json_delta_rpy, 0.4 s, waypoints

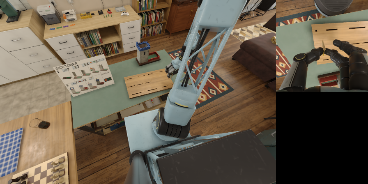R 491 -281 141, 1 12 -99, 9 99 12, 0, tips 0 -5 173, 30 43 178, 0 14 174, -30 43 178. Camera -4 187 844, 48 -12 -87, -25 -97 0

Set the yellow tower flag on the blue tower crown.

{"arm": {"position": {"x": 104.7, "y": 57.8, "z": 75.6}, "rotation": {"roll": -1.1, "pitch": 0.6, "yaw": -19.3}, "thumb": {"thumb_x": 0.0, "thumb_y": 14.5, "thumb_z": -7.3}, "index": {"index_x": 0.0, "index_y": 0.1, "index_z": -0.2}, "middle": {"middle_x": 0.0, "middle_y": -19.5, "middle_z": -9.3}, "ring": {"ring_x": 0.0, "ring_y": 0.1, "ring_z": -0.2}}}
